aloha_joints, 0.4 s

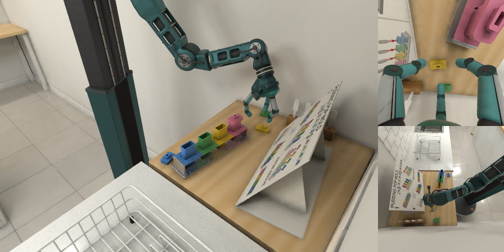R joints -1 28 79 -28 -79 -137, 580 -46 1003, -2 0 -100, -71 71 1, 69, tips 0 -43 152, 37 22 152, -37 21 152. Torso joints 838. Base. Camera 599 -906 1549, -28 76 -59, 95 32 -5
[-0.010, 0.496, 1.379, -0.489, -1.382, -2.382, 0.47, 0.000, -0.043, 0.152, 0.037, 0.022, 0.152, -0.037, 0.021, 0.152, 0.838, 0.000, 0.000, 0.000]

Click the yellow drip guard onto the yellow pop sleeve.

[-0.019, 0.503, 1.250, -0.471, -1.236, -2.368, 0.47, 0.000, -0.043, 0.152, 0.038, 0.021, 0.152, -0.037, 0.021, 0.152, 0.838, 0.000, 0.000, 0.000]
